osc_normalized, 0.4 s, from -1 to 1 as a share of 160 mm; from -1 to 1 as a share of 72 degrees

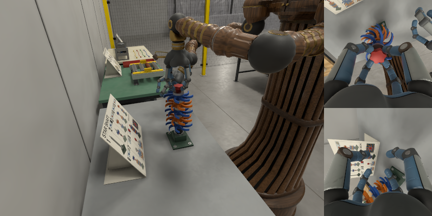R 681 -206 200, 69 14 -71, -63 60 -50, 69, tips 0 -44 179, 45 0 179, 0 45 178, -45 0 178. L 647 18 340, 1 0 -100, 38 -92 1, 43, tips 0 31 178, 31 1 178, 1 -31 178, -31 -1 177. Base. Camera 882 818 669, -16 -87 -48, -98 21 -6

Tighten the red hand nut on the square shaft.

[0.000, 0.000, 0.000, 0.000, 0.000, 0.000, 0.29, 0.000, 0.000, 0.000, 0.000, 0.000, 0.000, 0.000, 0.000, 0.000, 0.000, 0.000, 0.000, -0.001, 0.003, 0.007, 0.000, 0.000, 0.011, 0.55, 0.000, 0.172, 0.095, 0.245, -0.011, 0.157, -0.004, -0.239, 0.150, -0.231, -0.002, 0.144, 0.000, 0.000, 0.000]
